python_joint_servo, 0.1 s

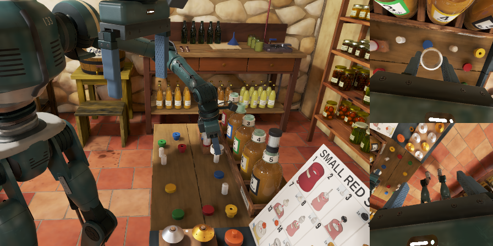R joints 117 13 -97 61 -66 102 -130, 526 -69 508, 0 0 -100, 0 -100 0, 110. L joints 52 60 -70 93 56 -71 67, 493 375 134, 23 13 -97, 51 -86 0, 45. Torso joints 450. Base. Camera 813 -419 655, -44 77 -45, 86 51 3
right.servo_j([2.050, 0.226, -1.691, 1.073, -1.152, 1.783, -2.277])
right.gripper.move(0.110)
left.servo_j([0.907, 1.044, -1.222, 1.631, 0.985, -1.245, 1.163])
left.gripper.move(0.045)
torso.move(0.450)
base.move(0.000, 0.000, 0.000)

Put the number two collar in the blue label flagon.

left.servo_j([0.923, 1.150, -1.181, 1.660, 1.058, -1.258, 1.088])
left.gripper.move(0.043)
